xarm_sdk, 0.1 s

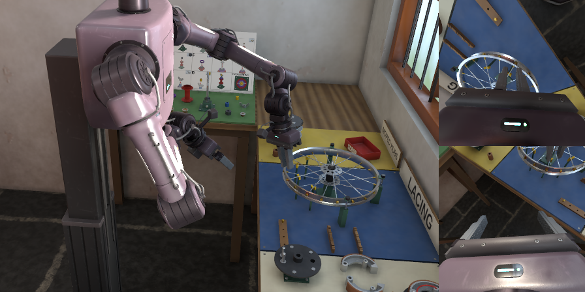R 259 158 171, 49 44 -75, 67 -74 0, 110. L 482 184 146, 23 -10 -97, -64 74 -23, 17. Base. Camera 314 -1125 952, -3 87 -50, 100 6 4
right.set_servo_cartesian([258.8, 158.1, 171.0, -179.9, -41.0, 41.9])
right.set_gripper_position(848)
left.set_servo_cartesian([481.8, 184.1, 146.2, -166.8, 6.4, -137.7])
left.set_gripper_position(133)
base.move(0.0, 0.0, 0.0)

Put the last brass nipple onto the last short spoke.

right.set_servo_cartesian([258.9, 158.3, 171.0, -179.9, -41.0, 41.9])
left.set_servo_cartesian([474.4, 156.1, 142.2, -161.9, -1.0, -122.5])
